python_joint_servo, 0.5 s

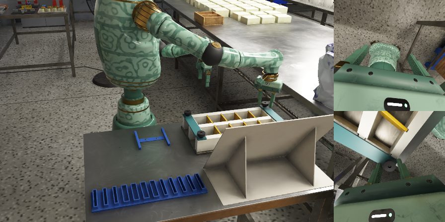R joints 65 45 -64 57 -140 98 113, 551 -427 889, 0 0 -100, -72 70 0, 42. L joints 28 -6 -38 87 63 -138 94, 412 13 836, 0 0 -100, 0 -100 0, 110. Torso joints 378. Base. Camera -200 -1587 1545, 21 86 -47, 97 -24 1
right.servo_j([1.136, 0.783, -1.118, 0.996, -2.437, 1.716, 1.971])
right.gripper.move(0.042)
left.servo_j([0.490, -0.096, -0.668, 1.516, 1.103, -2.416, 1.634])
left.gripper.move(0.110)
torso.move(0.378)
base.move(0.000, 0.000, 0.000)

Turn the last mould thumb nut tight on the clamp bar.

right.servo_j([1.211, 0.805, -1.281, 0.999, -2.304, 1.642, 0.946])
